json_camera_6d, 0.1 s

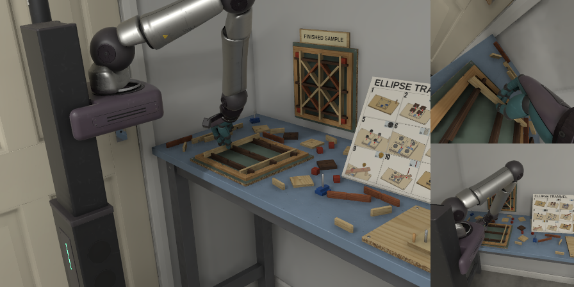R 37 4 1674, 29 80 53, -59 -29 75, 3, tips 15 38 124, 24 55 126, 7 56 125, -10 42 56, -22 42 51. Base. Camera 1508, -8 -93 -35
{"arm": {"position": [0.037, 0.004, 1.674], "rotation": [-0.755, 0.529, -0.387, -0.590, -0.290, 0.754], "gripper": 0.003, "thumb": [0.015, 0.038, 0.124], "index": [0.024, 0.055, 0.126], "middle": [0.007, 0.056, 0.125], "ring": [-0.010, 0.042, 0.056], "little": [-0.022, 0.042, 0.051]}, "base": [0.000, 0.000, 0.000]}

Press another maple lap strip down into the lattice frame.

{"arm": {"position": [0.037, 0.009, 1.676], "rotation": [-0.755, 0.529, -0.387, -0.589, -0.290, 0.754], "gripper": 0.000, "thumb": [0.017, 0.054, 0.119], "index": [0.022, 0.046, 0.123], "middle": [0.006, 0.049, 0.122], "ring": [-0.011, 0.042, 0.057], "little": [-0.022, 0.042, 0.051]}, "base": [0.000, 0.000, 0.000]}
